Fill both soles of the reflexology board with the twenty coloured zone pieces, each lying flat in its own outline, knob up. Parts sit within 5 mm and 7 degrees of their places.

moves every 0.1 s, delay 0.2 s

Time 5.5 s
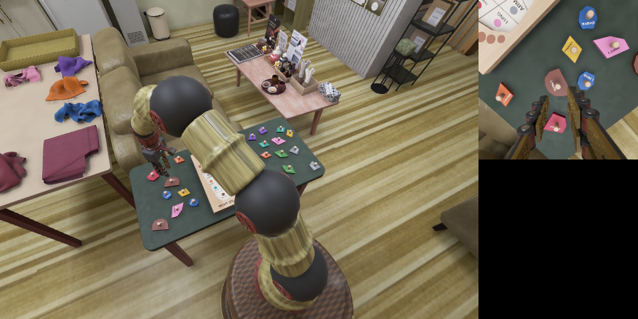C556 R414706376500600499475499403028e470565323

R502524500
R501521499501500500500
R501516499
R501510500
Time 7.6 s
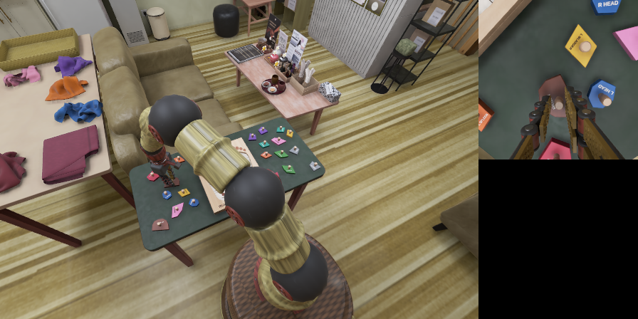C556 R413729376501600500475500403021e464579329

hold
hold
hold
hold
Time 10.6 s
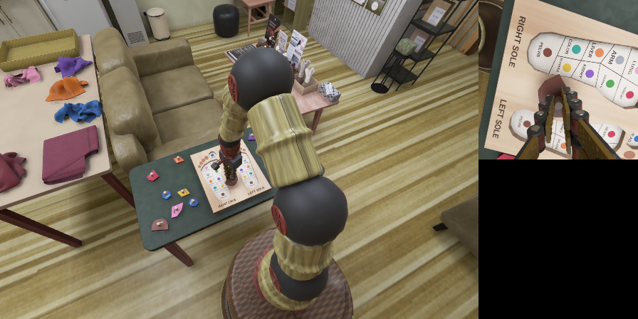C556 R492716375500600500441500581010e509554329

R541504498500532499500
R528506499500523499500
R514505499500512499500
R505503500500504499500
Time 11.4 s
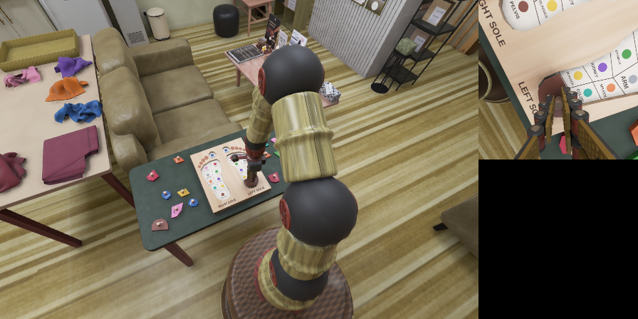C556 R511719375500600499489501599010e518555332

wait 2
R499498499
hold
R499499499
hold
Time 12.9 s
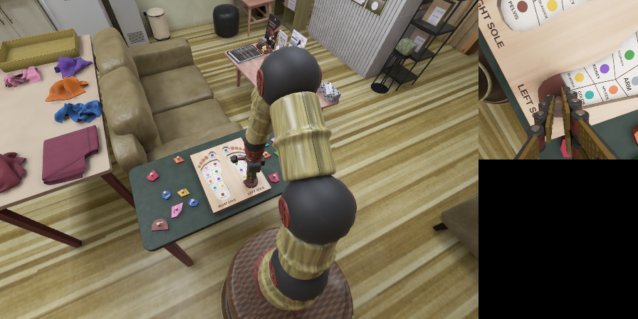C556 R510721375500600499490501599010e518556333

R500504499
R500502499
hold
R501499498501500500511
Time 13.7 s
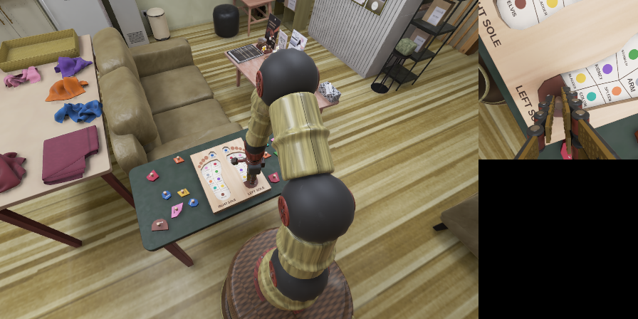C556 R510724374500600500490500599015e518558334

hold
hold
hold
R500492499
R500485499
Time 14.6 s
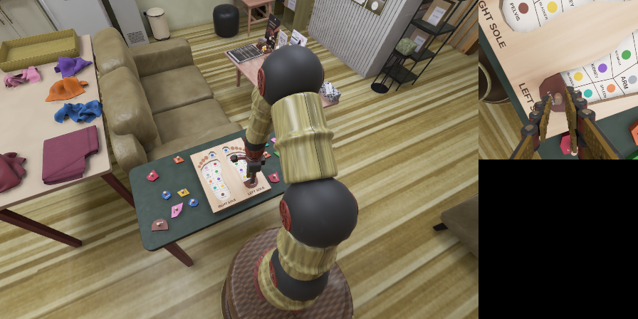C556 R509717374500600500490500599021e518553330

R465497481
R456498477
R452498474
R451498474500500501500
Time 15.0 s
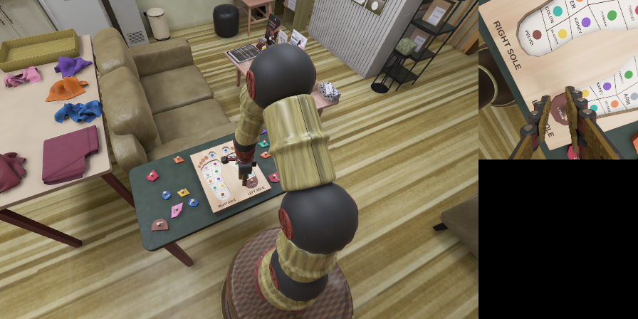C556 R496715367501600499490501599028e510551325

R452499474
R452499474
R452499475
R451499475
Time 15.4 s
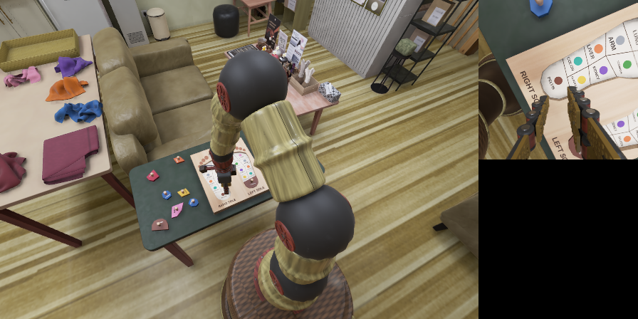C556 R476715357501600500490500599028e499551319

R451499474
R452499474
R452498475
R452498476
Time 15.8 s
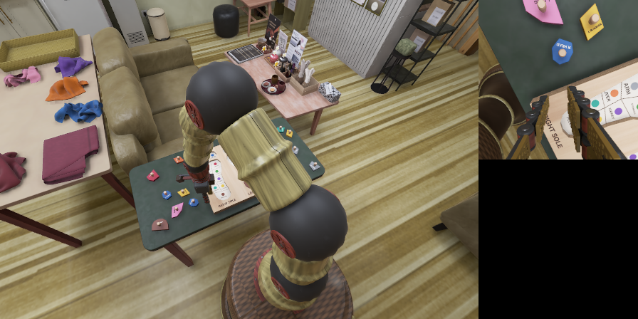C556 R456715346502600500490500599028e488552312

R452498475
R452499475
R452498475
R452499475
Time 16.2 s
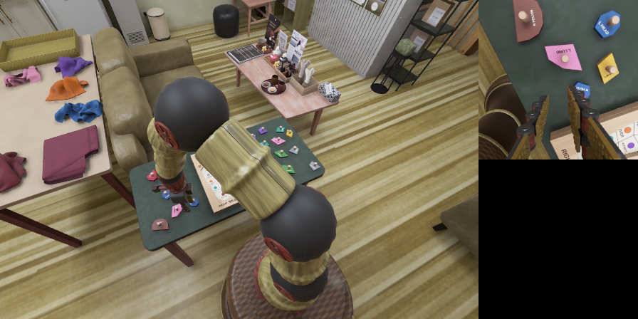C555 R436715336501600500490500599028e477554306

R453500476
R457503477
R466506482
R476508488
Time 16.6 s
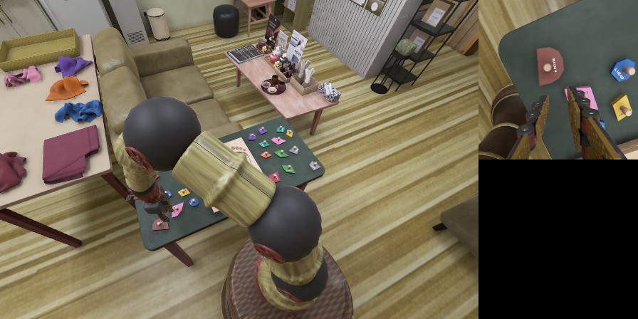C555 R417716326501600500490500599028e467558300

R488507494
R497504498
R501501500
hold
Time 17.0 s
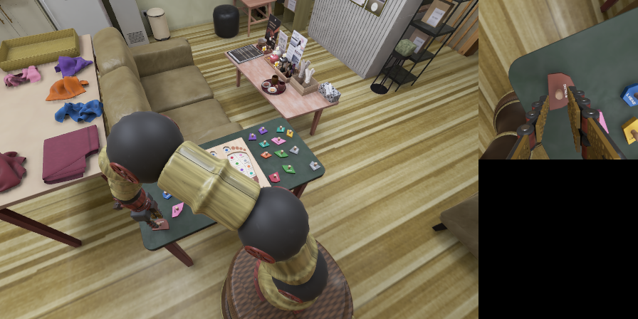C555 R410719323501600500490500599028e463562299

hold
hold
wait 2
R503498500
hold
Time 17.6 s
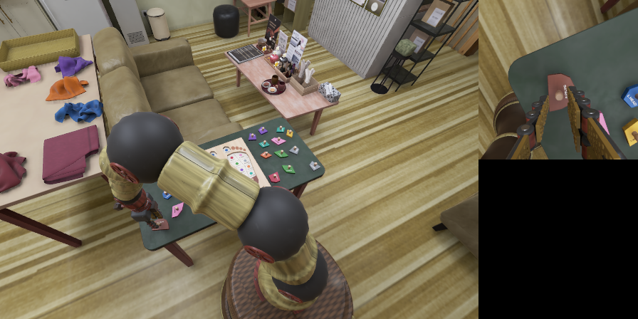C555 R410720323501600500490500599028e462562299

R502498500
hold
hold
R501505500
R501511500
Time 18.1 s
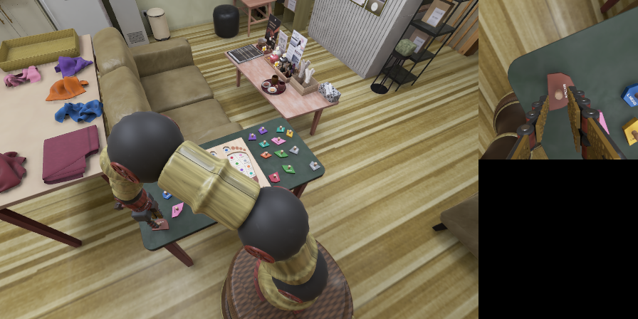C555 R410720323500600500490500599028e463562299

R502516500
R501516500500500500493
R502513500
R502508499
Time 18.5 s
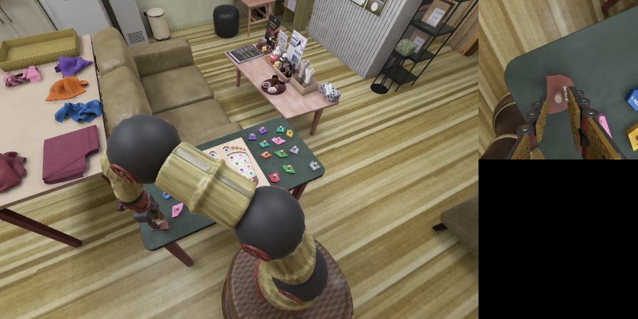C555 R410725323501600499490501599028e459566301

R501502500501500501500
hold
hold
R501498499500500500486
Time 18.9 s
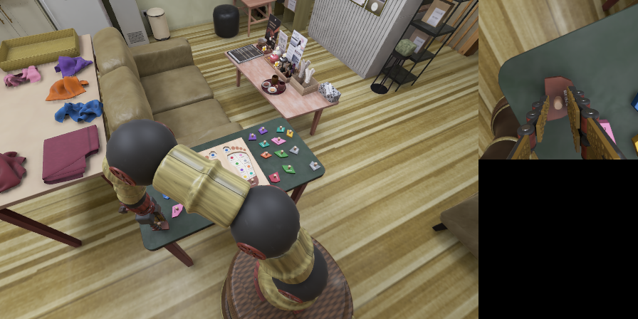C555 R410729323500600500490500599022e459568301

hold
R501499500
hold
hold
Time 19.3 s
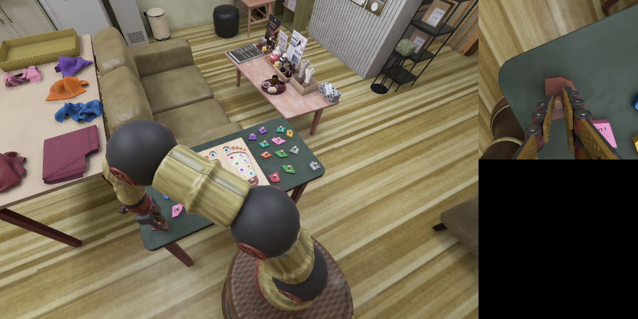C555 R410728323501600500490500599012e458568301

hold
hold
hold
hold
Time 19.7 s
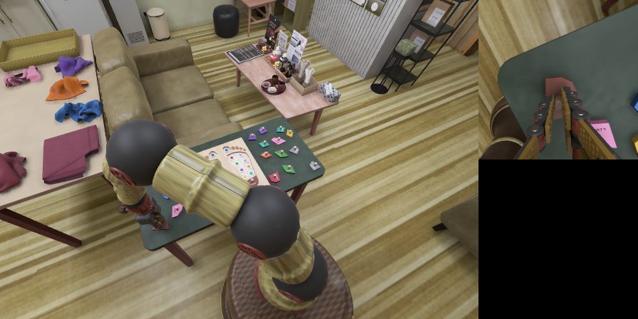C555 R410729323501600500490500599010e458568301

hold
R505492501500495500500
R510485503500489500500
R517476508500478501500
R524472511500468500500
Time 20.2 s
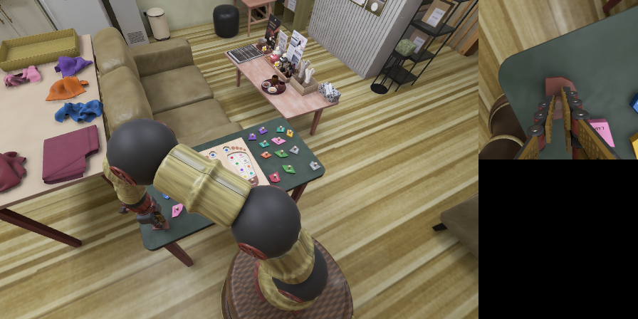C555 R412727324501600500485500599010e459567301

R529474515500461500500
R531482516500457499500
R532491516500455499500
R531496516501455499500
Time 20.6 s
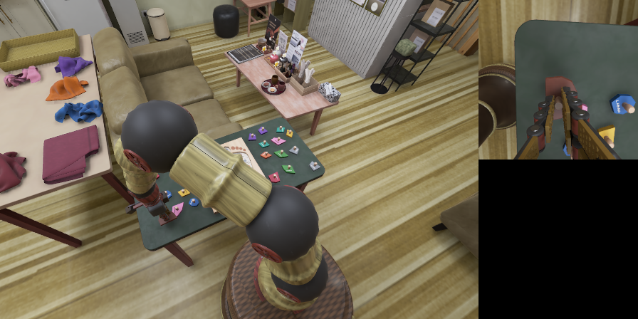C555 R422717330500600500435500576010e470557303

R532498516501455500500
R532498516501455500500
R533498516500455499500
R532498516500455499500
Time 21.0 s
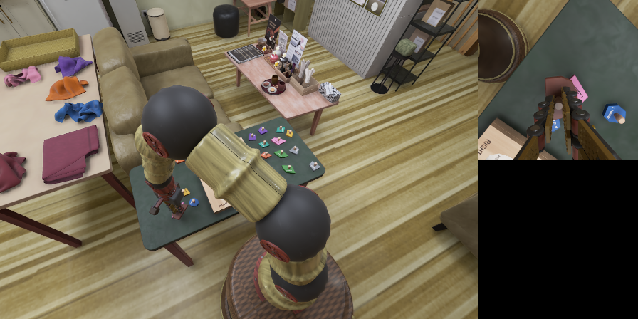C555 R435716337499600500402499522010e477555306

R532498516501455499500
R532499516501455500500
R532498516501455500500
R532498516500455500500
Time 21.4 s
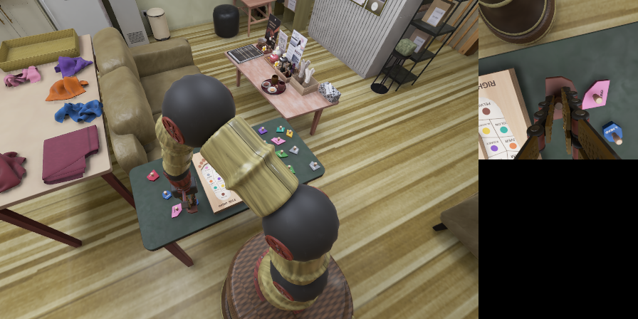C555 R448716343499600500409499458010e484553311

R532498516500454499500
R532499516501454499500
R532499516501455499500
R532498515501455499500
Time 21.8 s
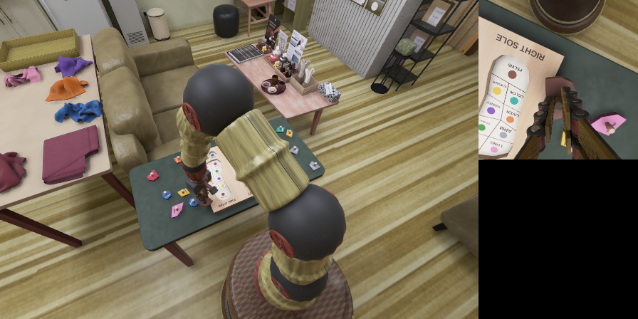C556 R460716350499600499454499411010e491552315

R531499515501456499500
R529501514501459500500
R524504511500468499500
R517506508500477499500
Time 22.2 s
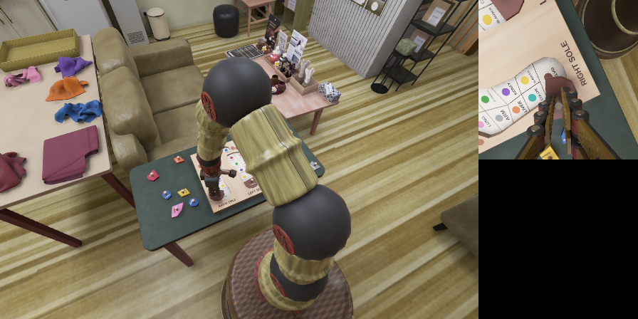C556 R471716356500600500507500400010e496552318

R509505505501487499500
R503503502501495500500
hold
hold
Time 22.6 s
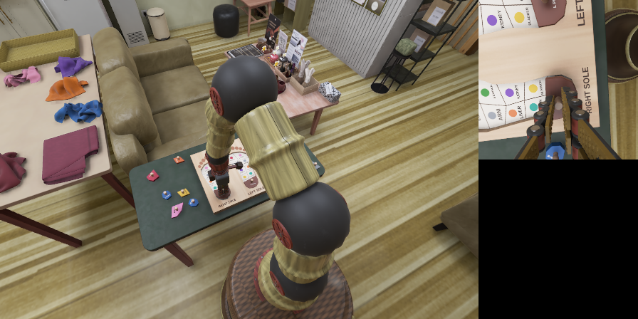C556 R477719359500600500535500406010e498554322

R501499499
hold
hold
hold
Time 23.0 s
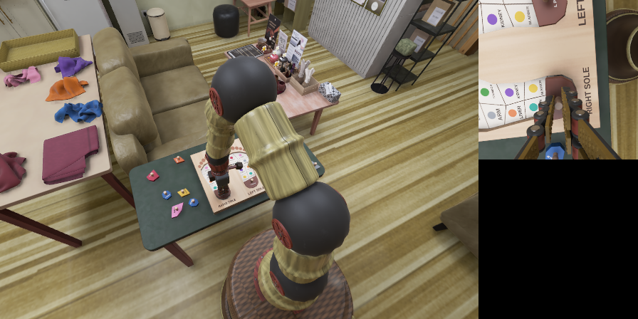C556 R477719359500600500535500406010e498554322

R501499500
R501500500
R501502500
R501504499
R501504499
R501504499
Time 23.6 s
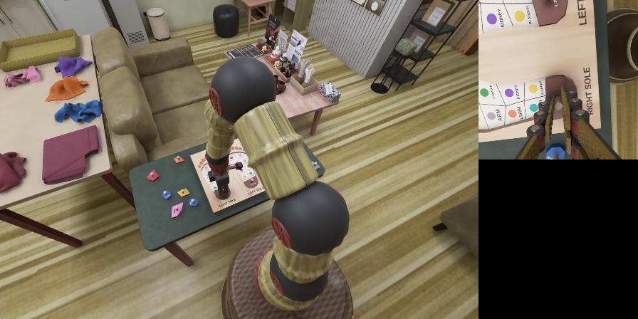C556 R477720359500600500535500406010e498555323

R502504499
R502503499
R501502499
hold
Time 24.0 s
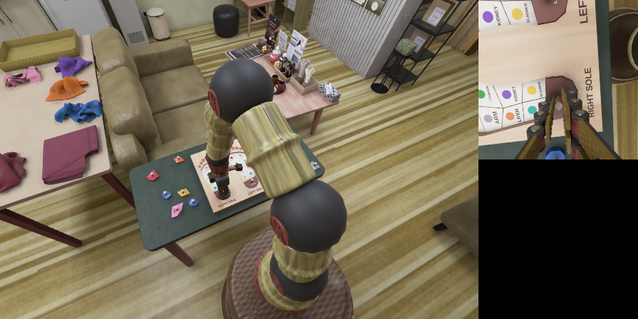C556 R477723359500600500535500406010e497556324

R501500499500500500510
hold
hold
hold
hold
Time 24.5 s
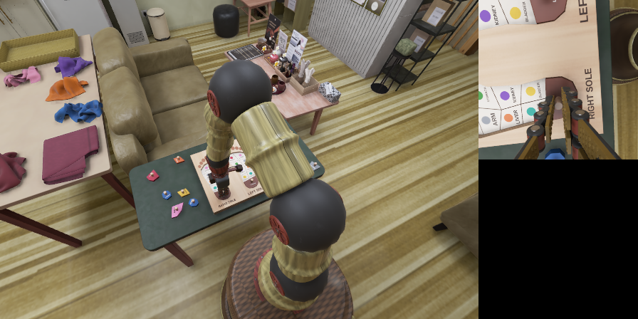C556 R477724359500600500535500406010e497557325

hold
R501498500
hold
hold
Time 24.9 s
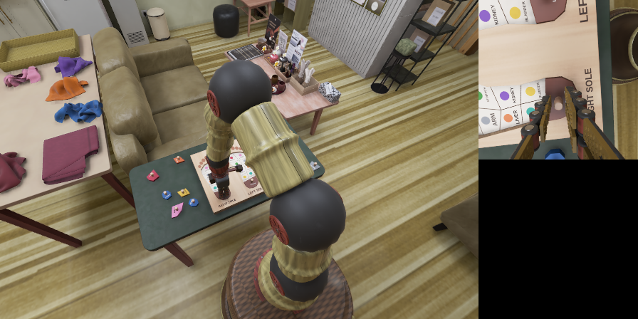C556 R477724359500600500535500406020e497557325

hold
R501493500
R501486500
R500480500
R497479499500500500507
R485485500
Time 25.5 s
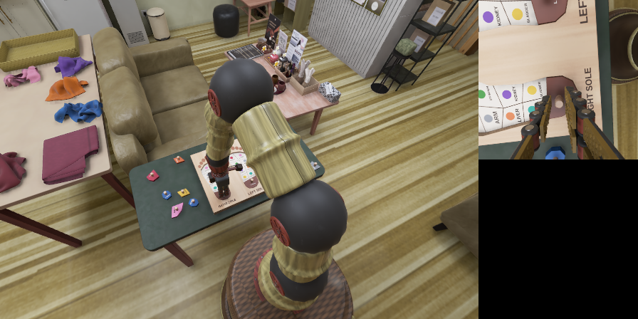C556 R477720359500600500535500406020e498554322

R472492502
R459497503
R449498504
R444498504
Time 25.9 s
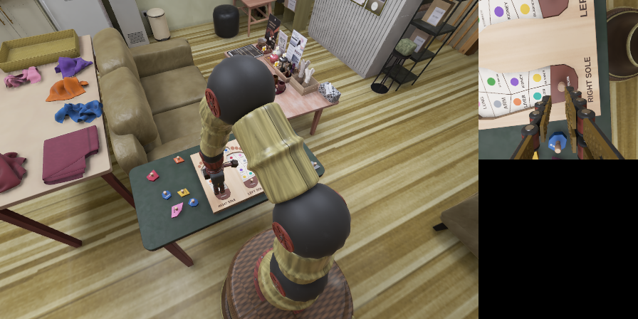C555 R468715360501600500535500406020e493553320

R444498504
R446500504
R449503504
R460506502
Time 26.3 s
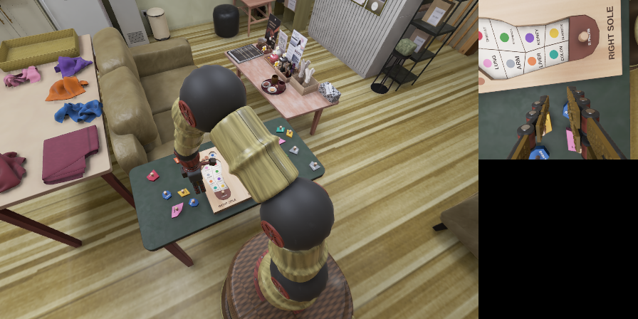C556 R448715361502600500535499406027e485557319

R472507502
R487506501
R497504500
R501501500
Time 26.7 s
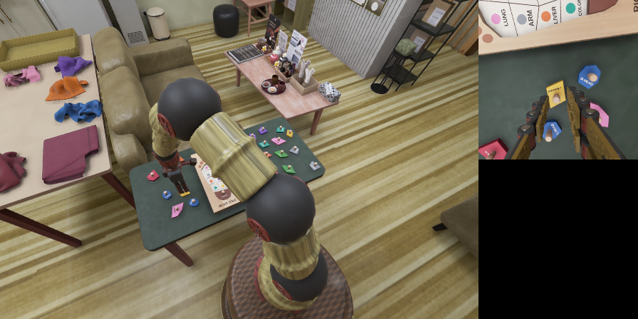C556 R430718362502600500535499406027e474564320

hold
hold
R501506499
R501512499
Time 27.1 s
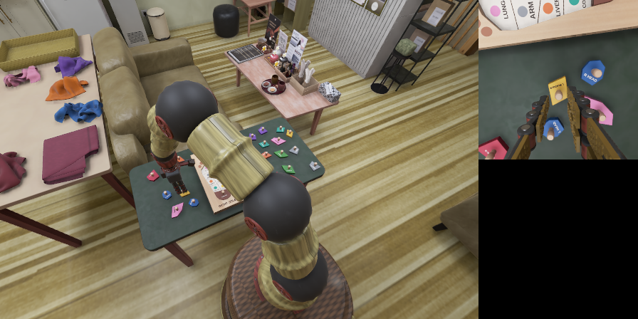C556 R429719362501600500535500406027e474564320

R501517499
R500516500500500501493
R502513499
R502507500
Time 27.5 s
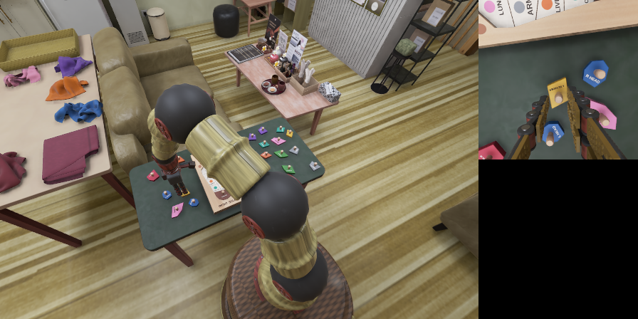C556 R429724362501600500535500406027e472567322

hold
Re493503505
hold
R501499500500500500486
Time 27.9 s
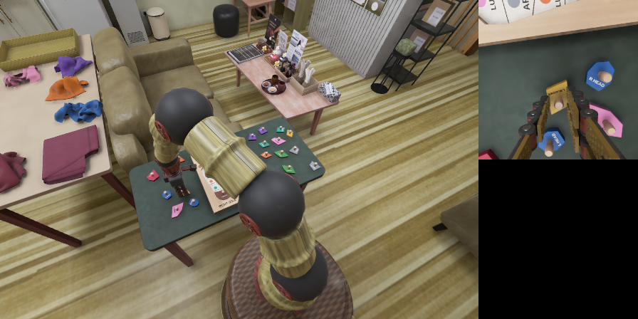C556 R430729362500600500535500406020e471570323

hold
R501499499
hold
hold
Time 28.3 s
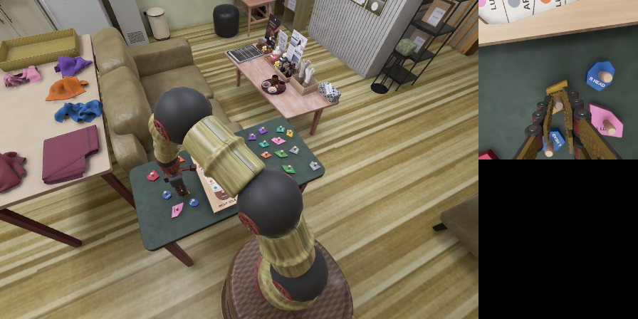C556 R430729362500600500535500406012e471570324

hold
hold
hold
hold
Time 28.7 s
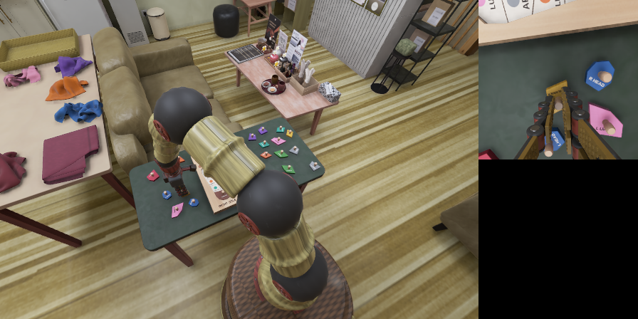C556 R429729362500600500535500406010e470570324

hold
R507492501500504500500
R514485503500508500500
R525475507500516500500
R536469509500523500500
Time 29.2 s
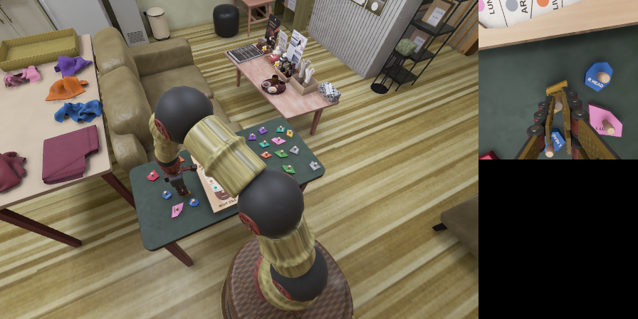C556 R432726363500600500530500405010e473568323

R544467511500528500500
R548470512500530499500
R549480513499531499500
R549489513499532499500
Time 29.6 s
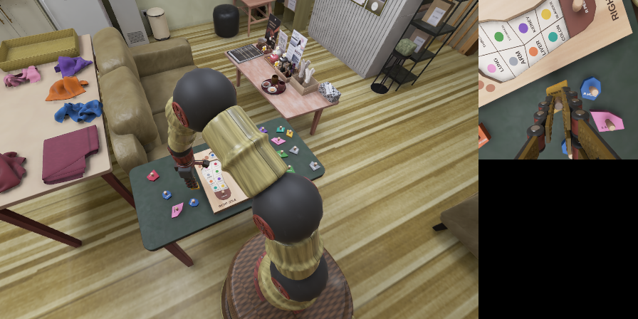C556 R448714367499600500492500400010e485557322

R549496513500532499500
R548498513501532499500
R549499512500532499500
R550499512500532499500
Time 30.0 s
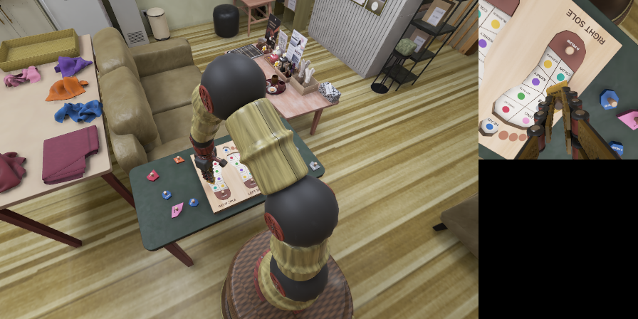C556 R467712373500600500449500414010e497553324

R550499513500531499500
R549500513501531499500
R547505513500531499500
R544510511500529499500
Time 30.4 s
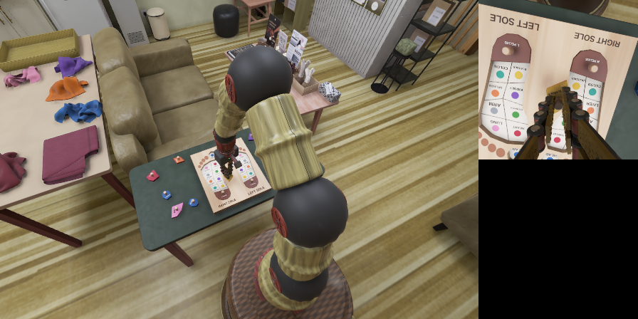C556 R485712378500600499419499441010e505553327

R535514509500523499500
R524514506501516499500
R513512503501508499500
R505508500
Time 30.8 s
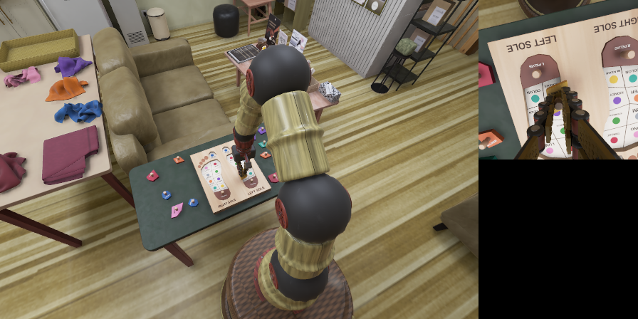C556 R501717382500600499403500477010e514556333

R500504499
hold
R500499499
hold
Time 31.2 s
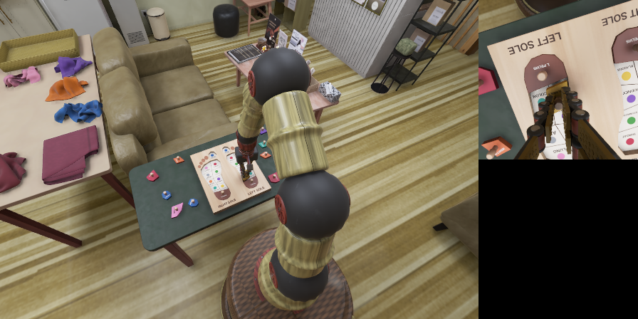C556 R503720383501600500402501479010e514558335

hold
R500500499
R500501499
R500502499
R500503499
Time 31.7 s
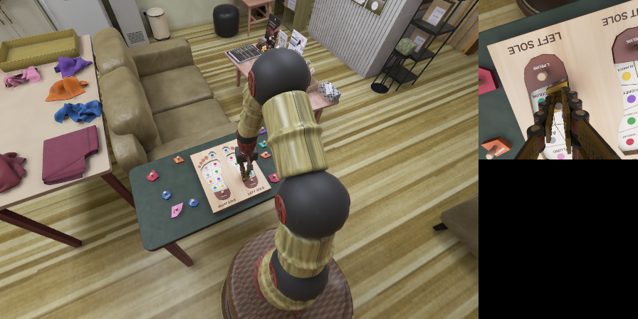C556 R503720383501600500402500479010e514558335

R500504498
R500504498
R500503499
R500503499
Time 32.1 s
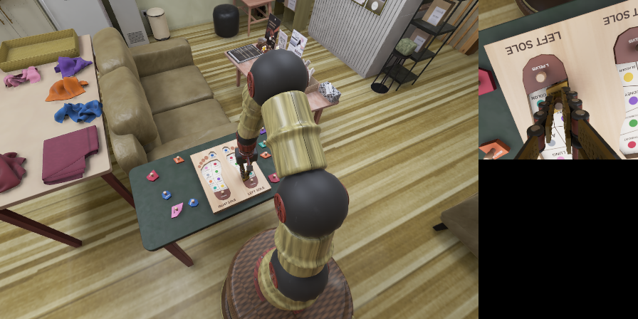C556 R503722383501600500402500479010e514559336

hold
R500500499500500501510
hold
R501499499500501500500
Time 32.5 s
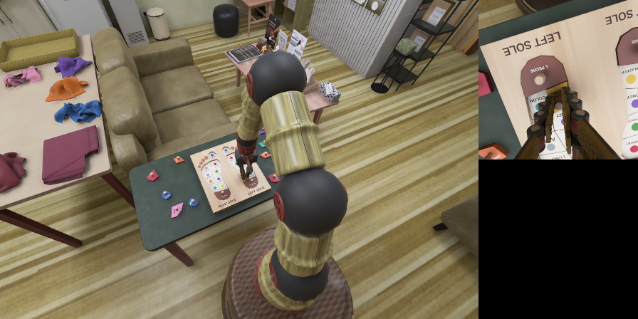C556 R503724382501600500402500479010e513560337

hold
hold
hold
hold
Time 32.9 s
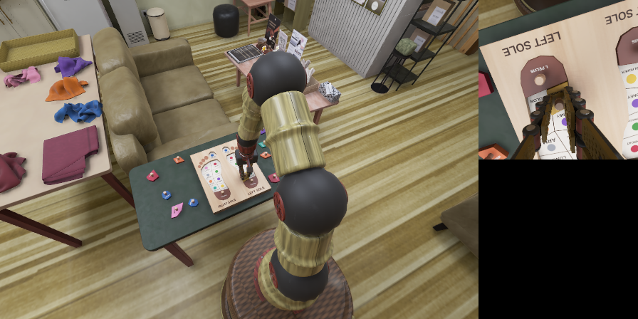C556 R503724382500600499402500480020e514561337

hold
hold
hold
R499498499
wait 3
R500493499
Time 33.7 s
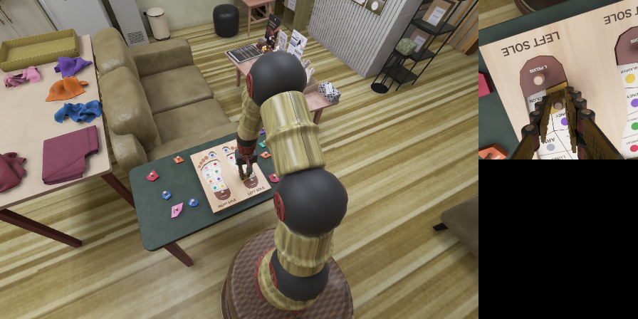C556 R503724382500600499402500480020e513560337

R500486499
R501479500
R504479501500499500507
R510485509500497500500
R517492518500495500500
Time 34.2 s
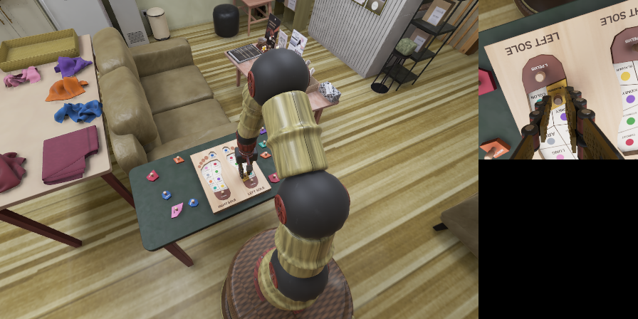C556 R503718383500600500402500480020e515556333

R525497528500492500500
R532498535500491500500
R535498538500490500500
R535498539500490500500
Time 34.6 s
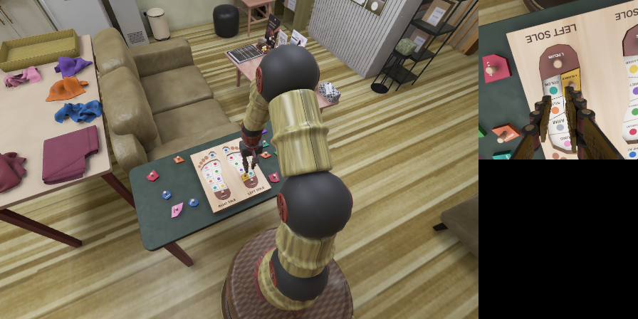C556 R511715392500600500404500471024e521558338

R535498538501490499500
R535498538501490499500
R534498538501489499500
R534498538501489499500
